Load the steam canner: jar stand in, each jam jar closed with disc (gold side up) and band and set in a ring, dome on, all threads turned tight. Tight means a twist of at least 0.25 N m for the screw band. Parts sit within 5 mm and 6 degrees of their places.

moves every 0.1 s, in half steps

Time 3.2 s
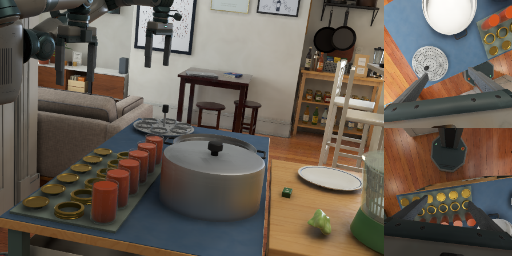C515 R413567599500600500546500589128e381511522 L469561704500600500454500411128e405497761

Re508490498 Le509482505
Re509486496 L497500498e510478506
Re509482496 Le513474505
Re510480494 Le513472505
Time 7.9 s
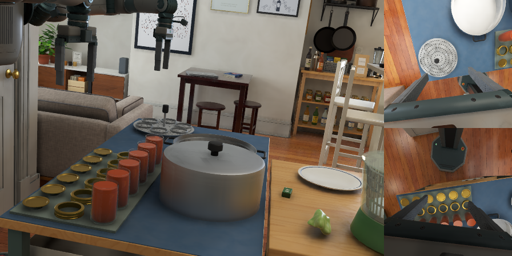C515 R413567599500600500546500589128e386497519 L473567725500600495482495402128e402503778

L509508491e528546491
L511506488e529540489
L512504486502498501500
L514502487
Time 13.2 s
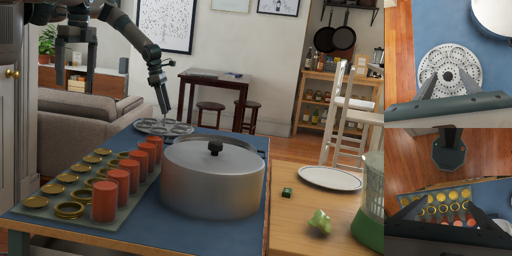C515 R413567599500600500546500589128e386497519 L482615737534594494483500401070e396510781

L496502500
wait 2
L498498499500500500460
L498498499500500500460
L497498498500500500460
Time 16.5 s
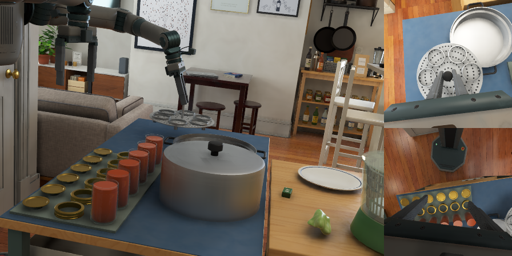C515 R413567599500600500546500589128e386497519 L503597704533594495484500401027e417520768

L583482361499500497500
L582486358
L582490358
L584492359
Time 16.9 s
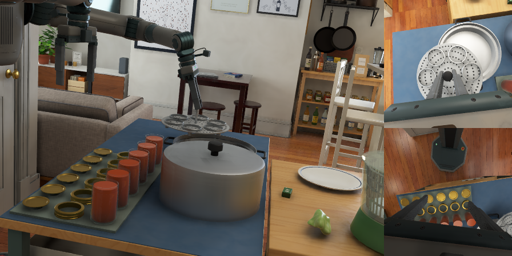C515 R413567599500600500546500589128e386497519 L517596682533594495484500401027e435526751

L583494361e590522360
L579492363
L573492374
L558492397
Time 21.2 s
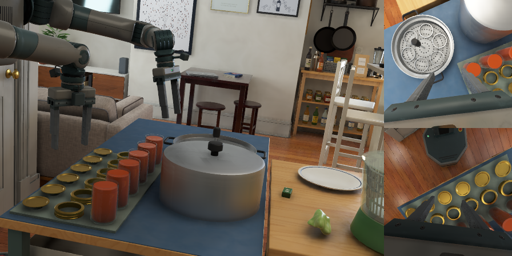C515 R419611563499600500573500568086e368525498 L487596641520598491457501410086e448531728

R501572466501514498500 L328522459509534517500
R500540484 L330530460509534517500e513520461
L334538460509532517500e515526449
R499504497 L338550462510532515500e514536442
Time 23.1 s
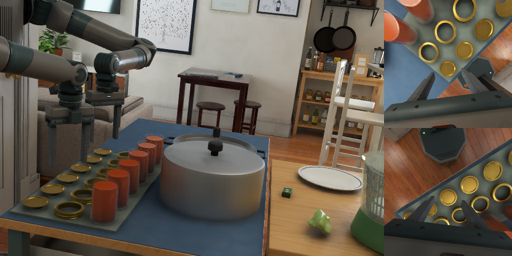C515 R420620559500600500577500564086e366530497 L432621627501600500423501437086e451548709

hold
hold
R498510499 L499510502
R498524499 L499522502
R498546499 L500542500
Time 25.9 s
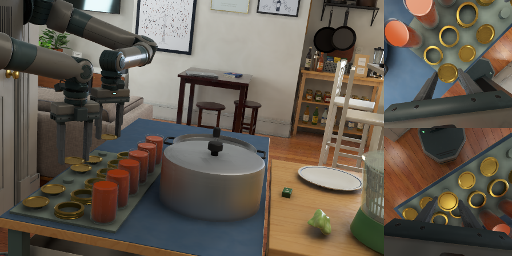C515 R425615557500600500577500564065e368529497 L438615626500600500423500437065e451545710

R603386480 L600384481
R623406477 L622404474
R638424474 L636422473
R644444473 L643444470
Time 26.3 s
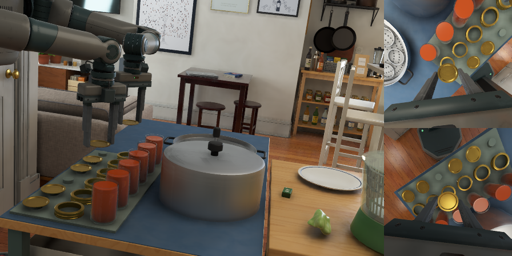C515 R445601554499600500577501564065e375520504 L457600622499600500423500437065e455535708

R639460473 L639458473e514466462
R613474478 L613474478
R582484484 L582484484
R547492490 L547492490
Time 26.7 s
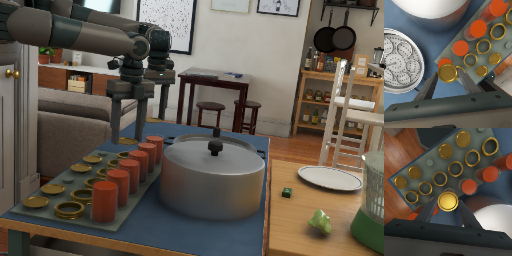C515 R463596551499600500577501564065e385519516 L475596619499600500423499436065e457531703

hold
hold
hold
hold
hold
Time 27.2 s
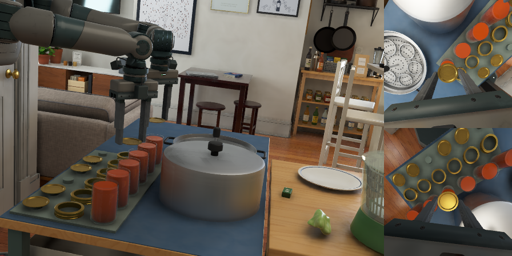C515 R465596550500600500577500564065e386519518 L477596619500600500423500437065e457530701

L497498501
L497500501
R496508500 L497508501
R496522500 L496522500
R497544501 L497542501
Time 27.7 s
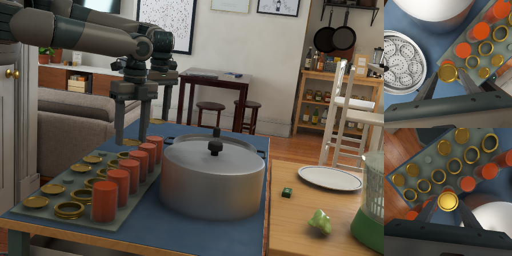C515 R465598550500600500577500564065e386519518 L477598619500600500423500436065e457531702

R498560499 L498560499
R498562499 L500562500
R498554499 L500554500
R497536501 L497538501
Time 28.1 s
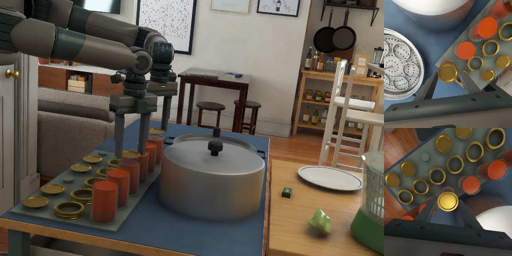C515 R466607550500600500577500564065e387525519 L478607619500600500423500436065e456536701

R496522500 L496522500
R496510500 L496510500
R496504500500500500521 L497502498500500500521
L498500499
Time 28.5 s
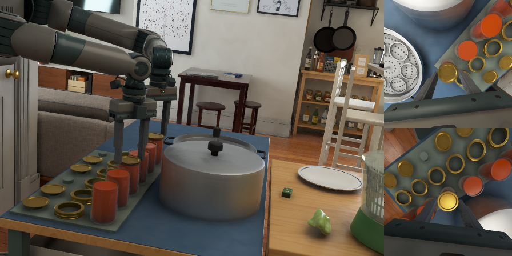C515 R465610550500600500577500564079e387527520 L477610619500600500423500436076e456537701

hold
R498498499
hold
hold
hold
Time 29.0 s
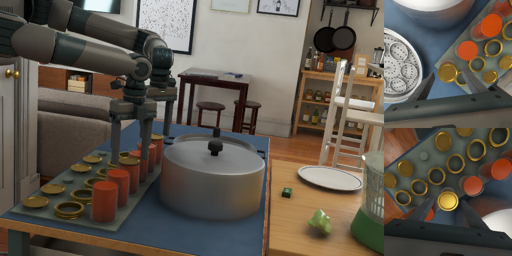C515 R465610550500600500577500564086e387527520 L478610619500600500423500436086e455538701

hold
hold
R496496500 L497496498
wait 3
R489484496 L489484496
R474472493 L476470494
R443458484 L443456484
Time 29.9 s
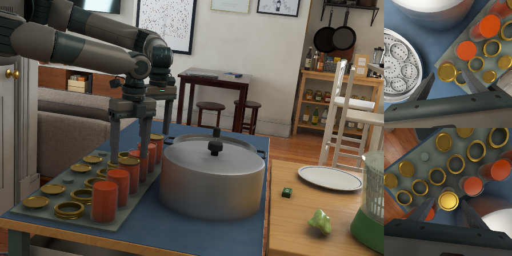C515 R464609550500600500577500564086e386526518 L477609618500600500423500436086e456537701

R407456473e441466417 L406454475e505484487
R371470464 L371470464
R348490456 L350490457
R335516456 L339516456
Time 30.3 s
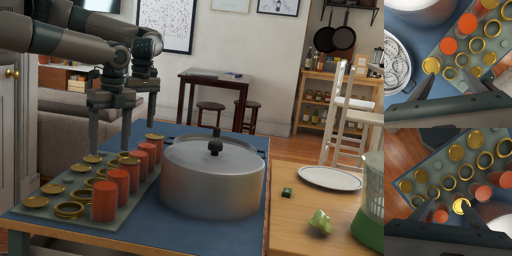C515 R448604545501600499577500564086e375521503 L460604614501600500423500436086e456536699

R336536456 L339538456
R346560460 L351560460
R364576465 L368576465
R397578475 L402576475
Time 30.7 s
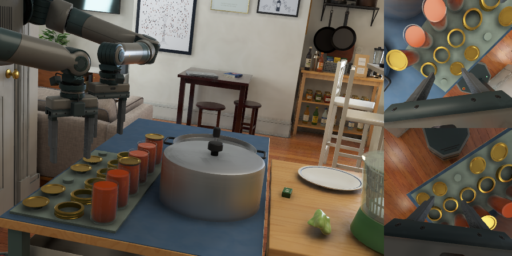C515 R424611538501600500577500564086e357524489 L436612607501600500423501436086e455544689

R431566484 L434566483
R463544493 L465542492
hold
hold
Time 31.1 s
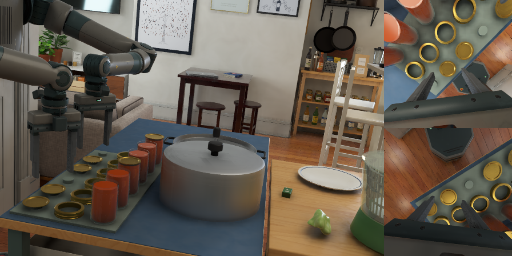C515 R415620536500600500577500564086e351529485 L428620604500600500423500436086e453551685

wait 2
L497498501
hold
R499498502
R501498503 L499500502
hold
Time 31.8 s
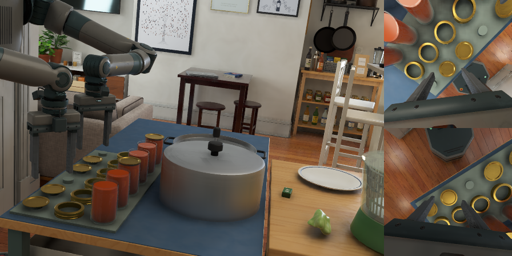C515 R415621536500600500577500564086e351529485 L428620604500600500423500436086e453551685

R501498503
hold
L498498503
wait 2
R499510502 L499510502
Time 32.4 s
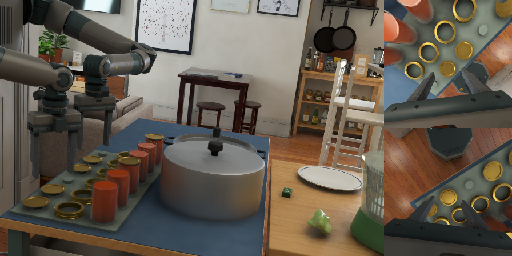C515 R415621536500600500577500564086e352529486 L428621604500600500423500437086e453551685

R499524502 L499524502
R500544500 L499544502e493518501
R500556500 L499556502e491522500
R499552502 L499552502
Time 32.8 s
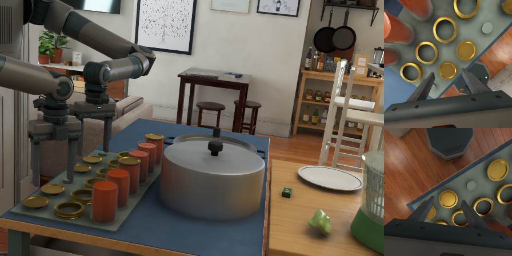C515 R416627536499600500577500564086e352532487 L428628604500600500423500436086e452553685

R499540502 L499542502
R499522502
R499510502 L499510502
hold
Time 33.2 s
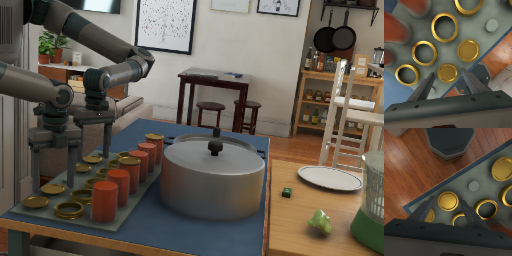C515 R416632536500600500577500564086e352535487 L428632605500600500423500437086e451556686

hold
hold
R497498501501500498476 L499498502500500500476
hold
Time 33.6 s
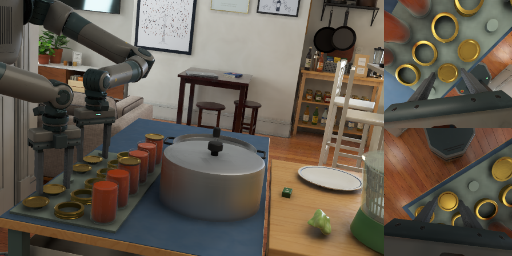C515 R416632536500600500577500564066e352536487 L428632605500600500423500437082e451556686

hold
hold
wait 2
R499494502 L497494501
R499484502 L500484500
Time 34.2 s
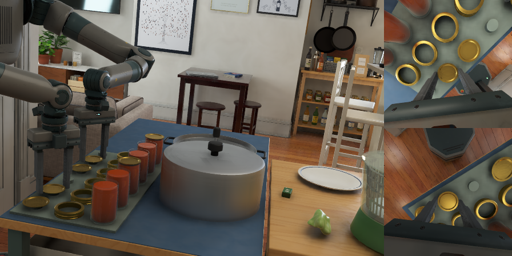C515 R416632536500600500577499564065e352536487 L428632605500600500423500437065e451556686

R504458500 L503458499
R513428498e509454496 L513428498
R531396494 L531398494
R551376492 L551378492
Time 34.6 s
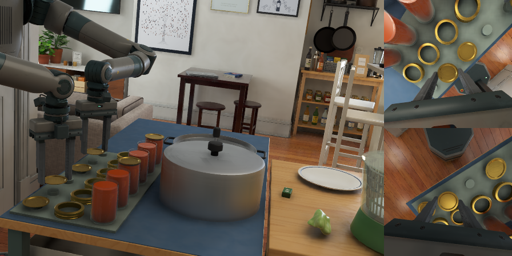C515 R418623536501600500577499564065e352530486 L430623604500600500423500436065e453551686

R579376487 L579376487
R604386482499500502500 L602386482
R626404479 L624406475
R640422475 L636424473
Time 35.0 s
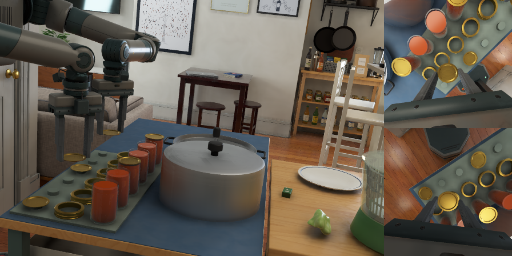C515 R432605533500600500577500564065e360520491 L445605601499600500423500437065e457539685

R643444474 L642444472e510452478
R638460474 L639458473e508458470
R613474478 L615474479
R582486484 L585484483
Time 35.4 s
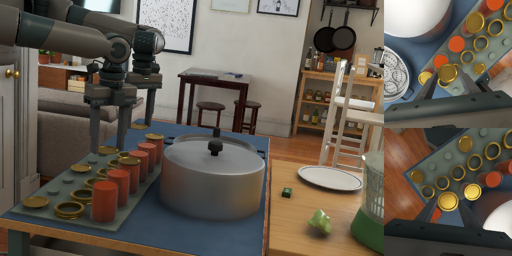C515 R455597529499600501577500564065e374518503 L467597597499600501423499436065e458532682

R547492490 L547492490
hold
hold
L499498502499500497500
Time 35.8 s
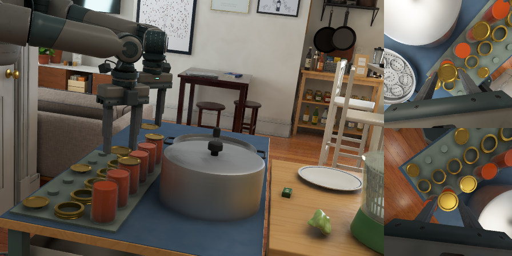C515 R461596528500600500577500564065e378518507 L473596596500600500423500437065e458531680

hold
hold
hold
R497510501 L497510501
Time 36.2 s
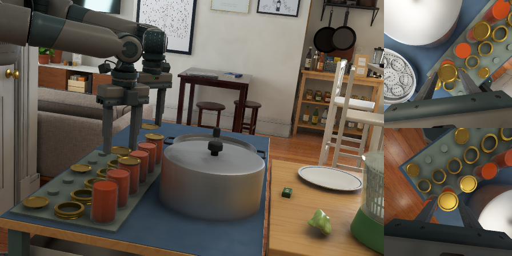C515 R461596528500600500577500564065e378518507 L473596596500600500423500437065e458531680

R497524501 L497522501
R497546501 L499544502
R499560502 L501560503
R499562502 L501564503
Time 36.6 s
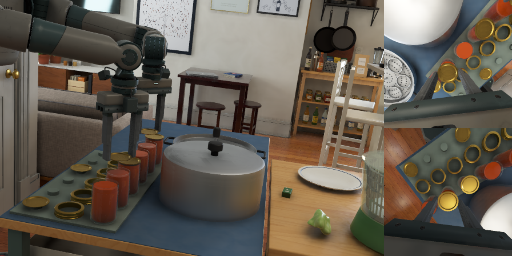C515 R461602528500600500577500564065e379521508 L473602596500600500423500437065e458534680

R497554501 L499556502
R496538503 L497536501
R496522503 L496522500
hold
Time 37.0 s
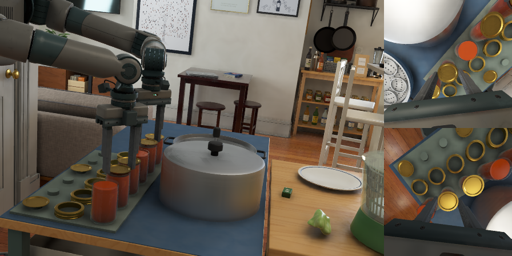C515 R461610528500600500577500564065e379525509 L473610596500600500423500437065e457538680

R497504501500500500521 L497504501500500500521
hold
hold
hold
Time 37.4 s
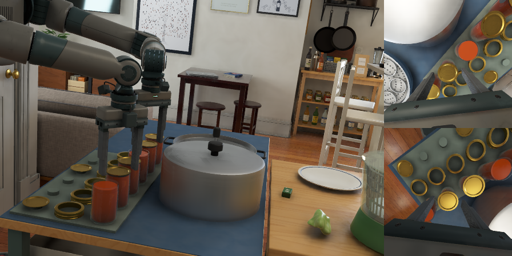C515 R461611528500600500577500564086e379526509 L473611596500600500423500437086e457539680

hold
hold
hold
R496496500
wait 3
R488484498 L489484499
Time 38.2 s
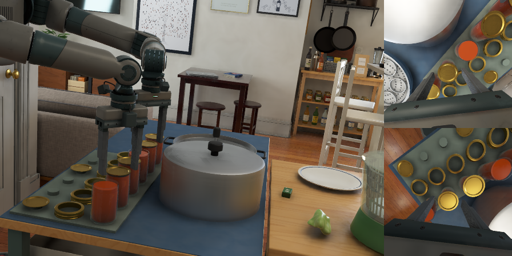C515 R461610528500600500577500564086e379526509 L473611596500600500423500437086e457539680

R475470495 L477470496
R443458484 L444456485
R406456475 L409454474e503482479
R371470464 L372468463
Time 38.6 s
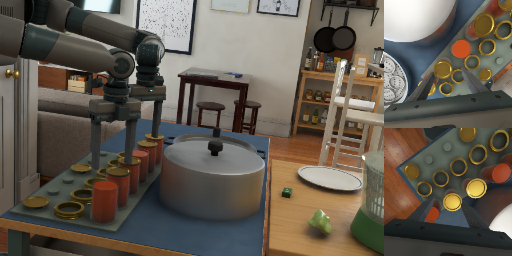C515 R457606527500600500577500564086e373522502 L469606595500600500423500437086e457537679

R349488459 L349488459
R337514455 L336516456
R336536456e371510416 L338538457
R348560461e382518432 L352560461
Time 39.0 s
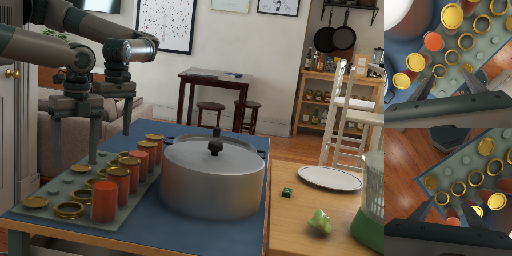C515 R431606519501600499577500564086e353521486 L443606587501600500423501436086e456540671

R365576466e394532448 L370574466
R401576477e426536468 L404576476
R434566486e452534483 L435564484
R463544496e481520494 L464542494
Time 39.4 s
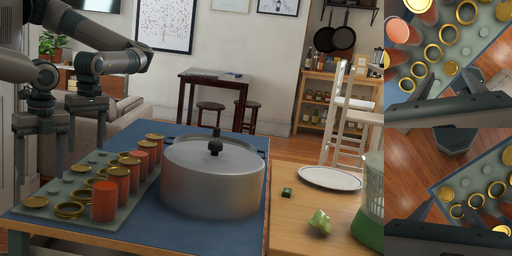C515 R413617514500600500577500564086e339525479 L426617582501600500423501436086e452549663

Re494512499
hold
hold
L499500502
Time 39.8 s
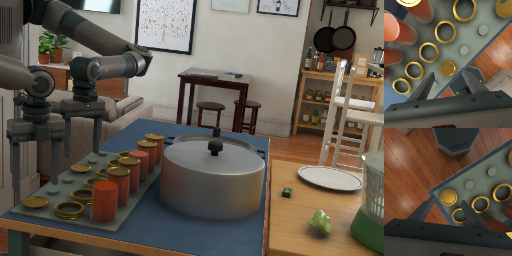C515 R411620513500600500577500564086e338527478 L424620582500600500423500437086e451551662

hold
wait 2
R502498505 L500498504
L502498505
hold
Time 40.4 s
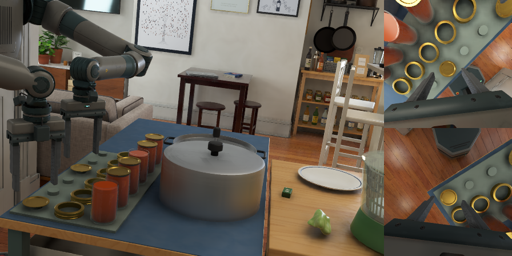C515 R411621513500600500577500564086e338527478 L424621582500600500423500437086e451551662

hold
hold
R499508502 L499510502
R501522503 L499524502
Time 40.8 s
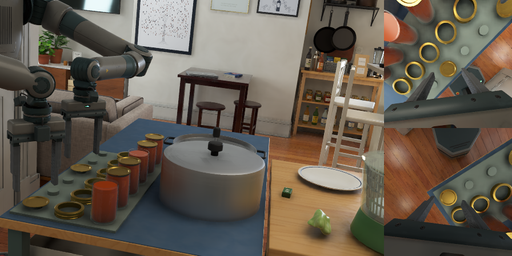C515 R411621514500600500577500564086e338527479 L424621582500600500423500437086e451551663

R501542503 L499544502
R501554503 L499556502
R501552503 L499554502
R499540502 L499542502
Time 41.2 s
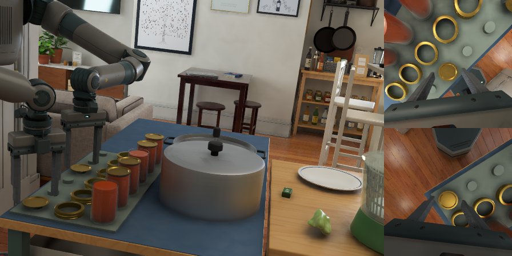C515 R412629514499600500577500564086e339531480 L424630582500600500423500437086e449556663

R501522503
R499510502 L499510502
hold
hold
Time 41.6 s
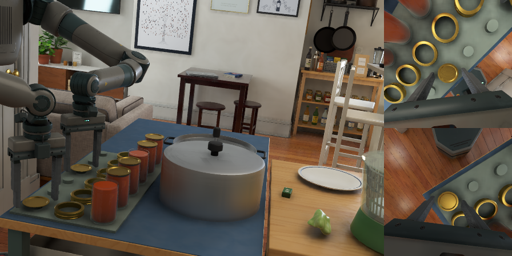C515 R412632514500600500577500564086e340533480 L424632582500600500423500437086e449557663

hold
R499498502500500500476 L498498503500500500476
hold
hold
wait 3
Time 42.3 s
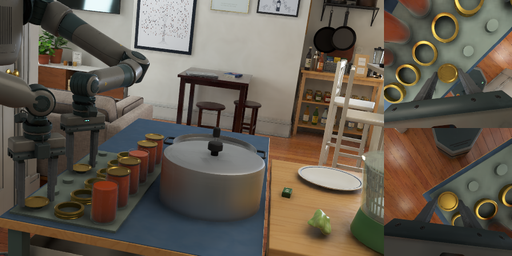C515 R412632514500600500577500564065e340533480 L424632582500600500423500437065e449557663

R499492502 L499494502
R499482502 L502484501
R504456500 L504458500
R512428500 L514428499
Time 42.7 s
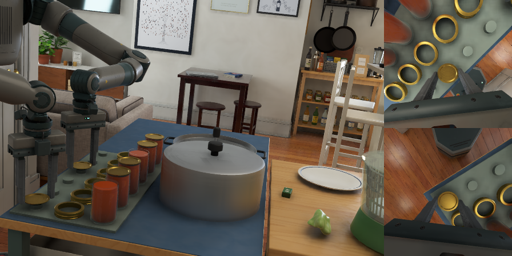C515 R412628513500600500577500564065e339532480 L424629582500600500423500437065e449556663

R531398497 L531396497e524436495
R551378494 L552378493e529418498
R580376488500500500500 L579376487e527414497
R604384482 L604386482
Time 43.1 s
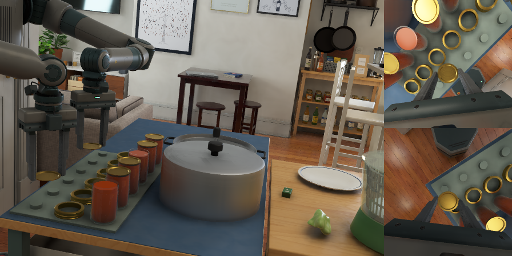C515 R419613512500600500577500563065e343523480 L431613580500600500423500437065e453545663

R625404478 L625404478
R637422476 L637422476
R643444474 L643442474
R640458475 L638460474
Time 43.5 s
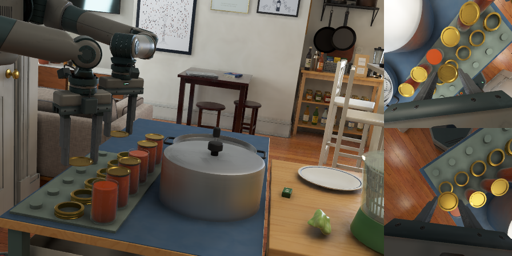C515 R440599508499600501577500563065e358518489 L452600577499600501423500437065e455535661

R615474479 L615474479
R583486487 L586486486
R546492491 L550492493
R520496497
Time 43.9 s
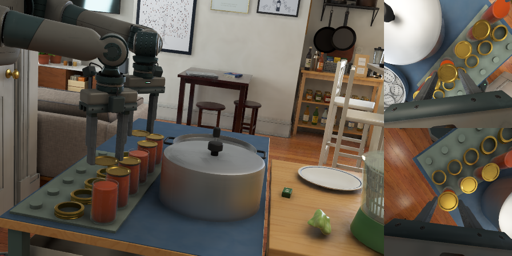C515 R456596505499600501577500563065e371518499 L469597574500600500423500437065e455532658

hold
hold
hold
hold
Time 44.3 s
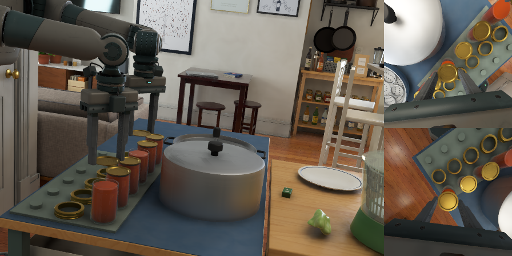C515 R457596505500600500577500564065e371518500 L469596573500600500423500437065e455532658

hold
hold
L496498503
hold
hold
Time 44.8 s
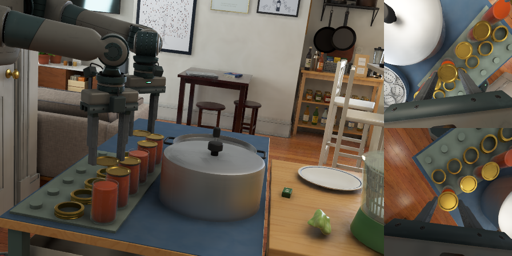C515 R457596505500600500577500564065e371518500 L469596573500600500423500437065e455532658

hold
R499508502 L497508501
R499522502 L497522501
R498544503 L496544503
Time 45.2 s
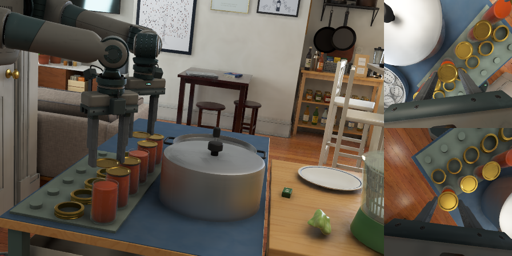C515 R457598505500600500577500563065e372519500 L469599573500600500423500437065e455532658

R498560503 L496560503e493528496
R498562503 L496562503
R499554502 L497554501
R499536502 L499536502
